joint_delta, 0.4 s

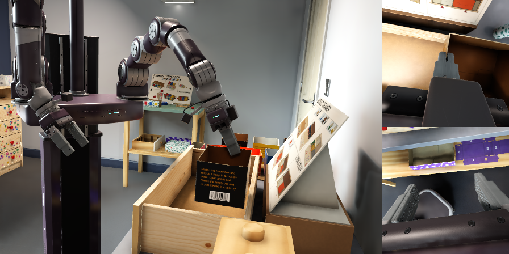R joints 12 -3 55 135 126 44 -8, 297 -109 191, 42 49 -76, 75 -66 0, 94. L joints -5 55 1 66 -31 43 68, 666 213 243, 34 32 -88, 68 -73 0, 1. Torso joints 763. Base. Camera 1354 -415 498, -80 56 -21, 56 83 6

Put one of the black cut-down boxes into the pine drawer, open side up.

L500539527491465452545499 B500500500
